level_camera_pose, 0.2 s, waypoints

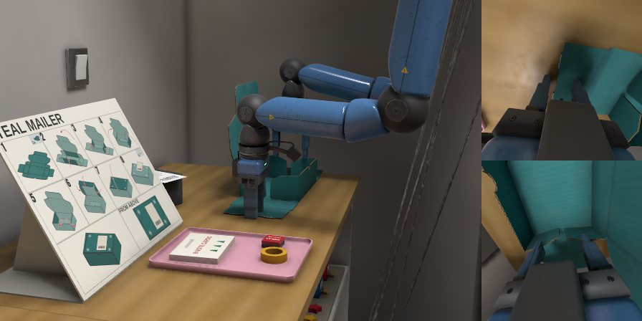R 139 323 1672, -1 100 0, -96 -1 29, 70. L 31 387 1332, 1 100 6, 28 -6 96, 42. Camera 401, 0 20 98, 100 0 0
R535581668499600500404499529070 L508597583501600506528494596042

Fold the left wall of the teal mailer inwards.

R534584668500600500404500529072 L508597583501600506528494596043
